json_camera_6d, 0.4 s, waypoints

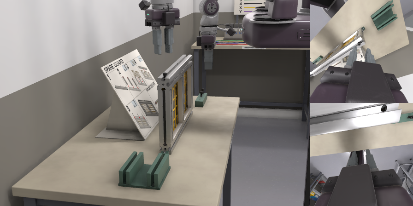R 211 -147 1601, 3 96 27, 21 -27 94, 28. L 26 -164 1251, 3 96 28, -87 16 -47, 28. Base. Camera 537, -3 -96 -28
{"right": {"position": [0.211, -0.147, 1.601], "rotation": [-0.978, -0.025, 0.206, 0.205, -0.270, 0.941], "gripper": 0.028}, "left": {"position": [0.026, -0.164, 1.251], "rotation": [0.492, 0.228, -0.840, -0.870, 0.161, -0.466], "gripper": 0.028}, "base": [0.000, 0.000, 0.000]}

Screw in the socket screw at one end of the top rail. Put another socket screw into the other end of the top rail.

{"right": {"position": [0.223, -0.157, 1.750], "rotation": [-0.982, -0.019, 0.189, 0.186, -0.278, 0.942], "gripper": 0.028}, "left": {"position": [0.029, -0.138, 1.271], "rotation": [0.666, 0.190, -0.721, -0.745, 0.207, -0.634], "gripper": 0.028}, "base": [0.000, 0.000, 0.000]}
